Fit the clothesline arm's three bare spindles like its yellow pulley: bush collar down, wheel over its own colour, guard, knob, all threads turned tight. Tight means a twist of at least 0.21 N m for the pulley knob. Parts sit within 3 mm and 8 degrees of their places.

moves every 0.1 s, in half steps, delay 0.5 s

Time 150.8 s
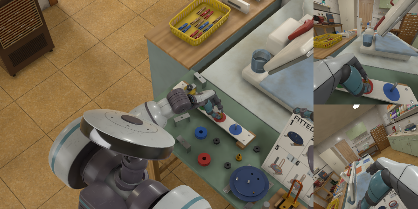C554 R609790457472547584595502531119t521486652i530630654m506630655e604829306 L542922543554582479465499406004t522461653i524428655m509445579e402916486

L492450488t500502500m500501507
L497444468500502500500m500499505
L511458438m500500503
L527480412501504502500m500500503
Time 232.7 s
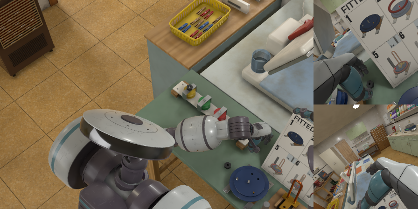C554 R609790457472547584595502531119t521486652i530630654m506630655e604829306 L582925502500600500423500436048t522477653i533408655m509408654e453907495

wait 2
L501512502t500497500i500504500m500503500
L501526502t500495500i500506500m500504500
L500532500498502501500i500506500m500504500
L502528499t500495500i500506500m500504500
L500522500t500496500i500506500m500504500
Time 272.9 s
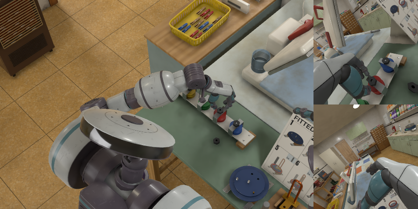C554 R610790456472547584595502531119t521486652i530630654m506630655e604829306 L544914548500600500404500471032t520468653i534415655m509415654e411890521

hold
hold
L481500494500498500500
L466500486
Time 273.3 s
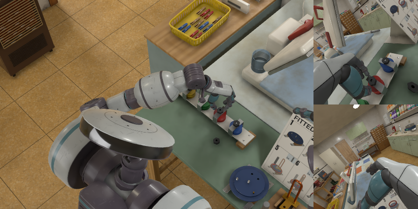C554 R609790457472547584595502531119t521486652i530630654m506630655e604829306 L544914548500600500404500471033t521469653i534415655m509415654e411890521

L471500470
L486498455
L508502446i500507499
L526502455i499512498m500501500
L537502472i499510498m500507499
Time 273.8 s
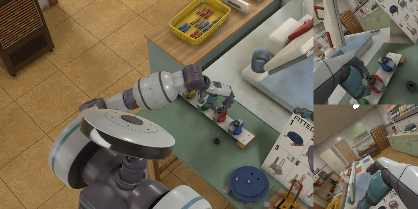C554 R610790457472547584595502531119t521486652i530630654m506630655e604829306 L540914546500600500405500470034t521469653i534415655m509415654e407891521

L538500499i500501499m500508498
L528498528i500498500m500503499
L513502547i500497501
L491500552m500499501
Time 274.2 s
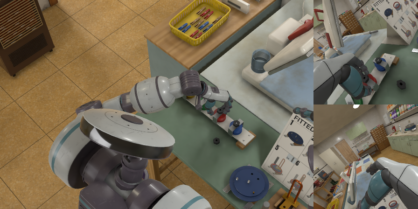C554 R610790457472547584595502530119t521486652i530630654m506630655e604829306 L542914538500600500405500470036t521469653i534415655m509409655e408893518

L471500549t493494499
L463500528t491490499
L462502500t496493499
L471502470t500499500
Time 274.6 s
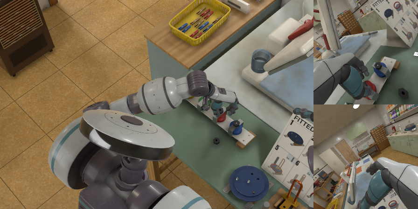C554 R609790456472547584595502530119t521486652i530630654m506630655e604829306 L547914541500600500405500470037t527474654i534416654m509416654e414893520

L487498453
L510500445i500507499
L525500453t501501500i500512498
L536502470i499509498m501507498
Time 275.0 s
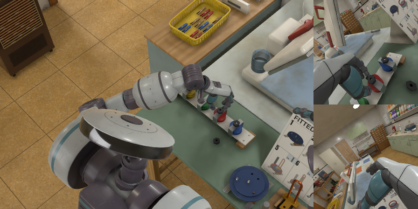C554 R609790457472547584595502531119t521486652i530630654m506630655e604829306 L540914546500600500405500470032t520468653i534415655m509415655e407891521

L538500499i500501500m501508498
L529498530m500503499
L513502547i500498501m499500500
L490500550m500499500
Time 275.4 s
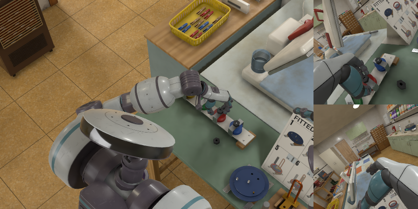C554 R610790457472547584595502530119t521486652i530630654m506630655e604829306 L542914538500600500405500470036t521468653i534415655m509409656e408893518

L471502549t493494499i500499500m500499500
L463504528t491490499
L462504500t496493499
L471500470t500499500
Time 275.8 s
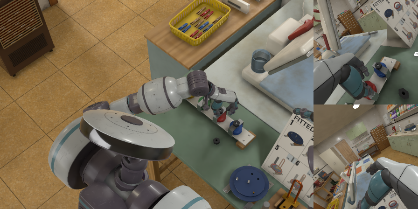C554 R609790456472547584595502530119t521486652i530630654m506630655e604829306 L547914541500600500405500470037t527474654i534416655m509416654e415893520

L487496453
L509500444
L525500453t501501500i499512498
L537502472i499509498m501507499
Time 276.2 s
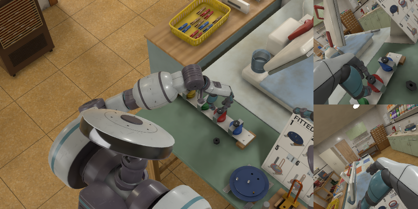C554 R609790457472547584595502531119t521486652i530630654m506630655e604829306 L540915546500600500405500470032t520468653i534415655m509416654e407891520

L539500498i500502500m500508498
L528498528i500499500
L512502545i500498501m500500499
L490500550m500499500
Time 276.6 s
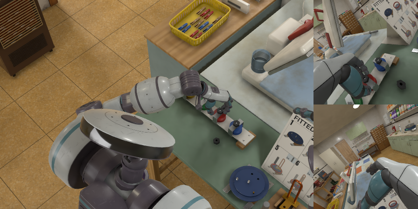C554 R610790457472547584595502530119t521486652i530630654m506630655e604829306 L542914538500600500405500470036t521468653i534415655m509409656e408893518

L471502549t493495499i500499500
L461504529t492490499m500499501
L462504500t496493499
L473500469t500498500
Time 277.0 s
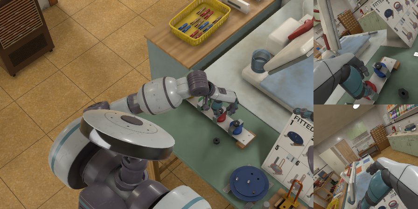C554 R609790456472547584595502530119t521486652i530630654m506630655e604829306 L547914541500600500405500470037t527474654i533416654m509417654e415893519

L487496453t501501500
L508500446
L525500453t501501500i500512499
L537502472i499509499m501507498
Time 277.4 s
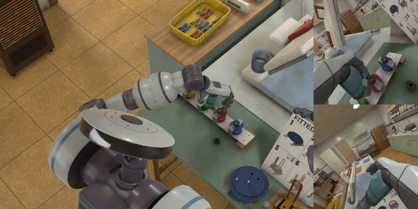C554 R609790457472547584595502531119t521486652i530630654m506630655e604829306 L540915546500600500405500470033t520468653i533415654m509415655e407891520

L538500499i500502500m501508498
L528498528500502500500i500499500m500503499
L512502545i500498500
L490500550i500498500m500499500
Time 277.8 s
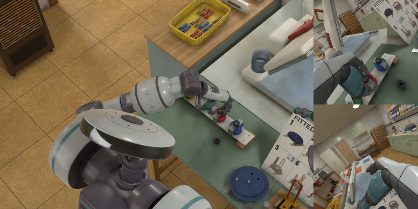C554 R610790457472547584595502530119t521486652i530630654m506630655e604829306 L542914538500600500405500470037t521469653i534415655m509409656e408893518

L475500551
L482502534t492490498
L493504513t496493499
Lt499498500
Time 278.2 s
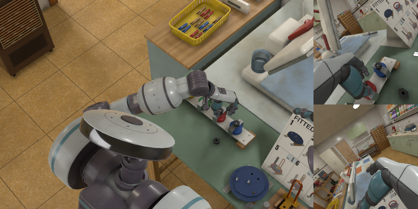C554 R609790456472547584595502530119t521486652i530630654m506630655e604829306 L547914541500600500404500471037t527474654i534416655m509416654e414893519

Lt501501500
hold
Lt501501500
L489500497
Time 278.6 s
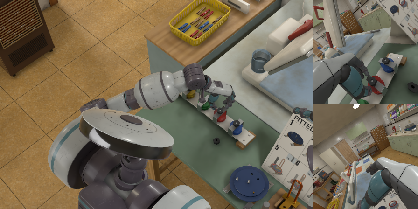C554 R609790457472547584595502531119t521486652i530630654m506630655e604829306 L544914548500600500404500471032t520467653i534415655m509415654e411891521

L473500491500498500500
L468500478
L478500462
L499500449
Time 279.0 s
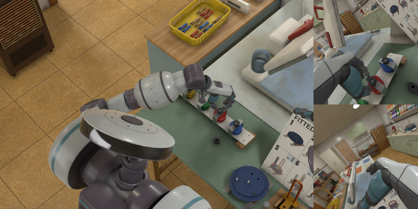C554 R609790456472547584595502531119t521486652i530630654m506630655e604829306 L543914547500600500404500471033t521469653i534415655m509415654e411891521

L518502448i500511498
L532502461i499512498
L539502484i500504499m500509498
L534498514i500499500m500507498
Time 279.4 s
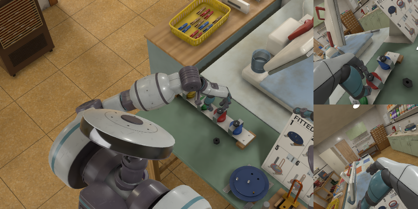C554 R609790457472547584595502531119t521486652i530630654m506630655e604829306 L539914544501600501405501470038t521469653i534406656m509415654e406892519

L523500540i500498501m500501500
L501502551
L479500551e480480517
L465502541t491492499
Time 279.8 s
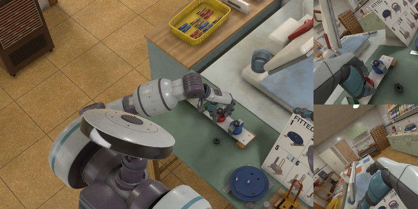C554 R609790456472547584595502531119t521486652i530630654m506630655e604829306 L545914536500600500405500470032t521469653i534418654m509415654e412894518

L461504516t494490499
L465504484t499497500
L479500459t501500500
L499498446
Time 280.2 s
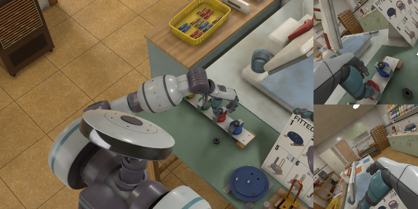C554 R609790456472547584595502531119t521486652i530630654m506630655e604829306 L545914544500600500405500470040t525476654i534415655m509416654e413892520

L519500445i500510498
L532500461i499511498
L539502484i500504499m501508498
L534498514i500499500m500506498
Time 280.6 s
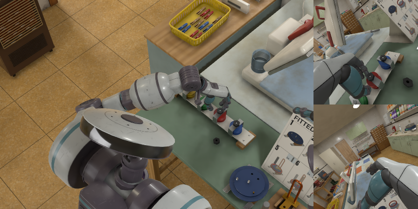C554 R609790457472547584595502531119t521486652i530630654m506630655e604829306 L539914544501600501405501469036t520468653i534407656m509416654e405891520

L520500539m500501500
L501500549
L481500550
L466502540t492492498m500499500
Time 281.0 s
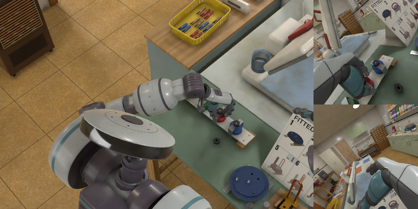C554 R609790456472547584595502531119t521486652i530630654m506630655e604829306 L545914537500600500405500470032t521468653i534417654m509415654e411894518

L461502516500502500500t492490498
L465502484500502500500t498496499
L479498459t501500500
L498500447
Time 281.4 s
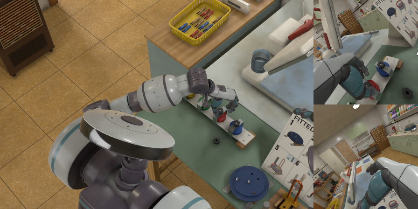C554 R609790456472547584595502531119t521486652i530630654m506630655e604829306 L545914544500600500405500470041t526476654i534415654m509416654e413891520

L517502446i500510499
L533500459i499512499
L542500476i499507499m501507499
L535498511i500501500m500507499
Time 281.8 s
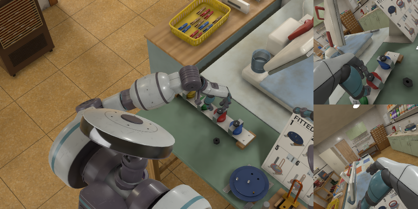C554 R609790457472547584595502531119t521486652i530630654m506630655e604829306 L539914544500600500405501470036t520467653i534407655m509415654e405891520

L522500538i500498500m500502500
L501502551
L480500553t497498500m500499500
L475502544t491493499m500499500
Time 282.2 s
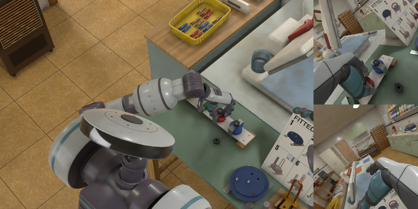C554 R609790457472547584595502530119t521486652i530630654m506630655e604829306 L545914537500600500405500470032t521468653i533418654m509414655e411894518

L487502527t490490499
Lt497496499
L501500497t500499500
Lt502501500
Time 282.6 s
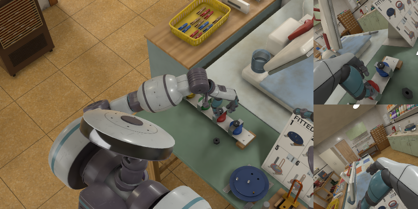C554 R609790456472547584595502530119t521486652i530630654m506630655e604829306 L545914544500600500405499470040t529476654i533416654m509416655e413892520

hold
L499500498t501499500i500501500m500502500
L494500488t500496500i500504500m500505500
L491500473500498500500m500505500
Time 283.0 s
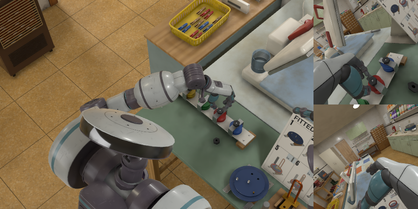C554 R609790457472547584595502531119t521486652i530630654m506630655e604829306 L544914548500600500404500470031t520467653i533416654m509415655e411891521

L494500471t500496500i500505500m500505500
L502500477t500502500i500505500m500505500
L504500487i500500499m500505500
Li500499500m500502500
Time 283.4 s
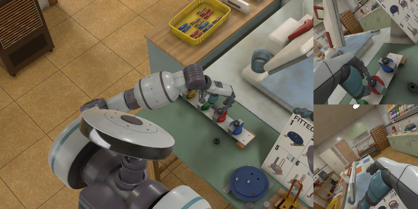C554 R609790457472547584595502531119t521486652i530630654m506630655e604829306 L543914546500600500404500471029t521467653i533417654m509417655e410891521

Lt502488498i499505499m500505498
Lt503476494i499512497m499510495
L499500498t504468489i498516495m499514493
hold
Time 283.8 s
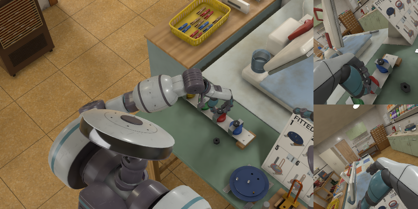C554 R609790456472547584595502531119t521486652i530630654m506630655e604829306 L543914542500600501405500470025t521466653i534421655m509423655e410892519

Li498515495m499515493
Lt503471490
L502500499500502500500t502471490
L502500499500508500500
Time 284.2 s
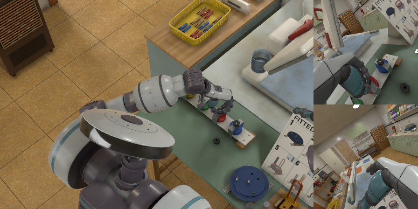C554 R609790457472547584595502531119t521486652i530630654m506630655e604829306 L543914542500600500405500470020t522463653i534422654m508424654e410892519

L502500499500516500500
L502500499500526500500
L502500499500532500500
L502500499499532498500
L501500497497534499500
L503500496498534501500t500470489i497515495m501512494
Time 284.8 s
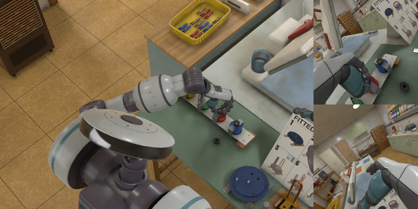C554 R609790457472547584595502531119t521486652i530630654m506630655e604829306 L543914542500600500403500475019t522463653i534423654m508425654e410891520

L502500495500534500500
L501500493500534500500
L501500493498534501500
L501500493498526501500t498471489m500511495
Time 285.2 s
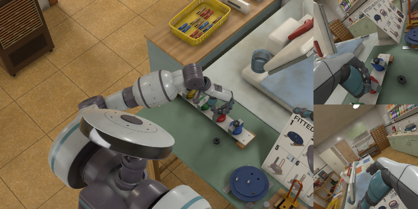C554 R609790457472547584595502531119t521486652i530630654m506630655e604829306 L543914542500600500400500498018t524462653i535422654m507426654e409888524

L501500493498518501500
L500500491500514500500
L500500491500514500500
L500500491498514501500
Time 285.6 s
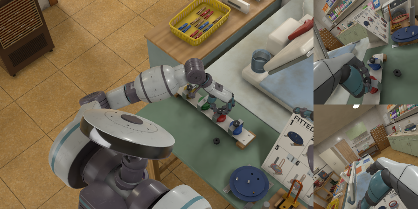C554 R609790457472547584595502530119t521486652i530630654m506630655e604829306 L543914543500600501402500521018t524462653i534422654m508426653e412885526

L501500493498514501500t497471489i497517494
L500500491498512501500
L500500491498512501500
L500500491500514500500
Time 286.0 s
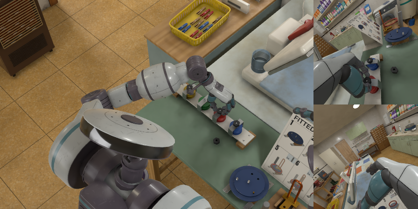C554 R609790457472547584595502531119t521486652i530630654m506630655e604829306 L543914543501600501405500531018t524462653i534422654m507427653e413884527

L500500491500514500500t496471489
L500500491498514501500
L498500492499514503500
L498500492499514503500
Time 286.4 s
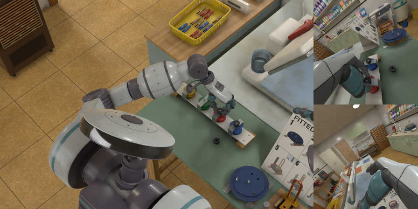C554 R609790457472547584595502531119t521486652i530630654m506630655e604829306 L543914543501600500408500538018t524462653i534422654m507427653e414883528

L498500492500514500500
L498500492500514500500t495471489m501509496
L498500492498514501500
L499498498500498500500
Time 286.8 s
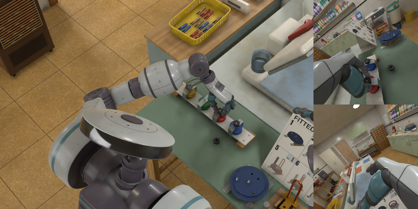C554 R609790457472547584595502530119t521486652i530630654m506630655e604829306 L543914543501600500411500546018t523462653i534422654m507427653e416882529

hold
hold
hold
hold
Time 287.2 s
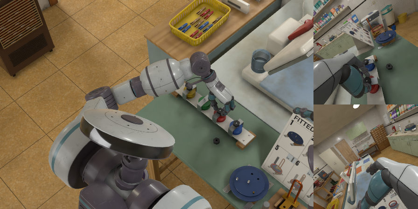C554 R609790457472547584595502530119t521486652i530630654m506630655e604829306 L543914543501600500415501553018t522462653i534422654m507427653e418882529

L500500500500500500500
hold
hold
hold
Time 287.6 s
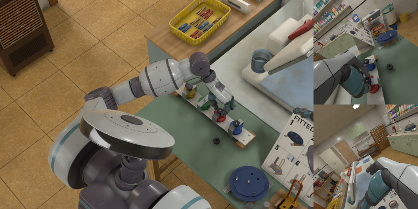C554 R609790457472547584595502530119t521486652i530630654m506630655e604829306 L543914543501600501413501550018t521462653i534422654m508427654e417882529

L499500498500500500500t497476492i497515495m500508497
L499500498500498500500t499490497i499506498m500503498
L499500498501496502500t500501500i500499500m500499500
L499500498501496502500
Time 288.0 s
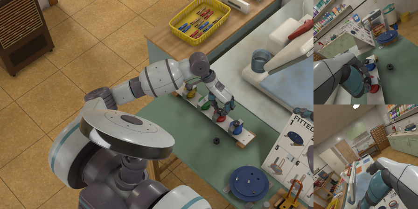C554 R609790456472547584595502531119t521486652i530630654m506630655e604829306 L543914543501600501413501549018t521462652i534422654m508427654e417882529

L499500498500494500500t500501500
L499500498500494500500i500499500m500499500
L500500500500494500500t500501500i500498500m500497500
L500500500500494500500t500505500i500494500m500491500
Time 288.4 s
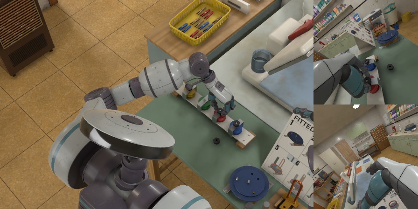C554 R609790457472547584595502531119t521486652i530630654m506630655e604829306 L543914543501600501411500546021t521464653i535420655m508425654e416882529

L499498498t500510500i499491500m501485500
L499494498t501511500i499490500m501485500
L498480496t501507500i499494500m501492500
L497470486t501502500i500498500
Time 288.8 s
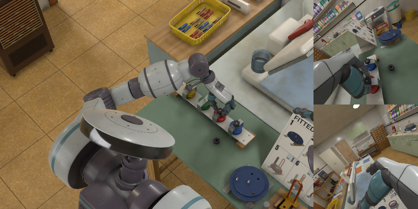C554 R609790457472547584595502531119t521486652i530630654m506630655e604829306 L543914543501600501410501543023t521465653i535419655m508424654e415883528

L493482461
L490502433498498501500
L487514412
L486516406
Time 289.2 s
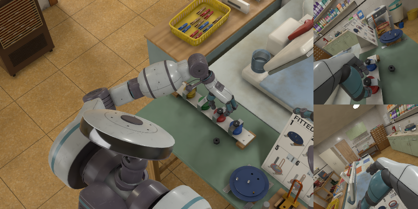C554 R609790457472547584595502531119t521486652i530630654m506630655e604829306 L543912542501600501409501541047t521475653i534409655m509408654e415882529

L485524413498500501500
L488530428
L494540454
L497546477498500501500
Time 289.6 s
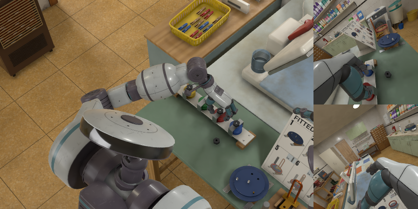C554 R609790457472547584595502531119t521486652i530630654m506630655e604829306 L541911529501600501409500541047t522475653i534409655m509408654e411884527

L498540492
L501528497
L500514500
hold
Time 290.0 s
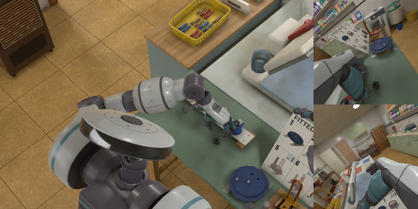C554 R609790456472547584595502531119t521486652i530630654m506630655e604829306 L539918514500600500409500540046t522475653i534409655m509408654e407889522

hold
hold
hold
hold
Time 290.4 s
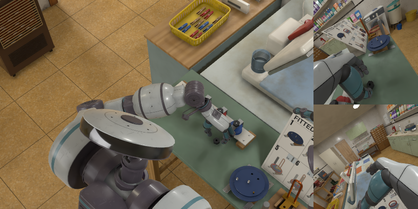C554 R609790457472547584595502531119t521486652i530630654m506630655e604829306 L538924513500600500409500540046t522475653i534409655m509408654e407891520

hold
L501514502t500497500i500504500m500503500
L503526501t500495500i500505500m500504500
L502532499i500505500
L501528502t500496500i500505500m500504500
L501522502t500497500i500505500m500504500
L500516500i500505500m500504501
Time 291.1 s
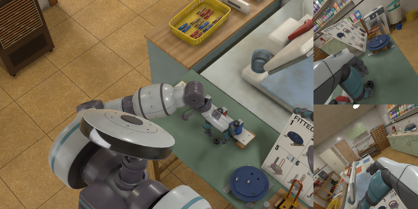C554 R609790456472547584595502531119t521486652i530630654m506630655e604829306 L538925513500600500409500540045t522475653i534409655m509409654e406892520

L500508500t499497501i500505500m500504501
Lt499497500i500505500m500504500
L500500500t500496500i500505500m500506500
Lt500495500i500506500m500506500
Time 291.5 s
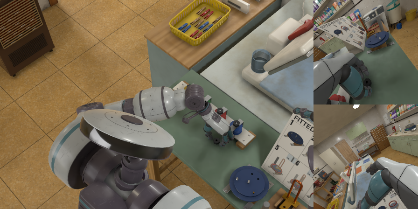C554 R609790457472547584595502531119t521486652i530630654m506630655e604829306 L539931513500600500409500540034t522470653i534416655m509414654e406893518

Lt501500500i500501500m500505500
Lt500501500m500506500
Lt501493499i499504499m500503499
Lt501486497i499507498m500504498
